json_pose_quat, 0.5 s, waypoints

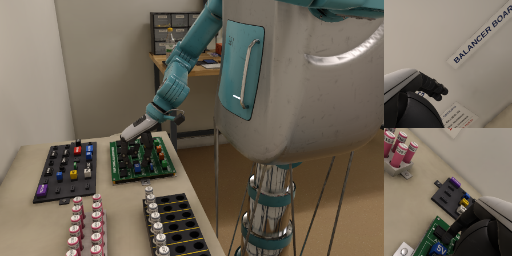R 349 -125 46, 3 4 -100, 100 -2 3, 11, tips 15 28 125, 15 65 126, 6 43 71. L 517 -36 506, 0 0 -100, -100 0 0, 96, tips 15 12 123, 21 -106 124, 4 -106 125. Base. Camera 397 654 476, -23 -89 -39, -97 25 0
{"right": {"position": [0.349, -0.125, 0.046], "rotation": [0.003, -0.714, -0.699, -0.022], "gripper": 0.011, "thumb": [0.015, 0.028, 0.125], "index": [0.015, 0.065, 0.126], "middle": [0.006, 0.043, 0.071]}, "left": {"position": [0.517, -0.036, 0.506], "rotation": [0.001, -0.707, 0.707, -0.002], "gripper": 0.096, "thumb": [0.015, 0.012, 0.123], "index": [0.021, -0.106, 0.124], "middle": [0.004, -0.106, 0.125]}, "base": [0.000, 0.000, 0.000]}

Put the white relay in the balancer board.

{"right": {"position": [0.370, -0.129, 0.070], "rotation": [0.002, -0.714, -0.700, -0.015], "gripper": 0.012, "thumb": [0.015, 0.028, 0.124], "middle": [0.006, 0.043, 0.074]}, "left": {"position": [0.516, -0.037, 0.505], "rotation": [0.000, -0.707, 0.707, 0.000]}}
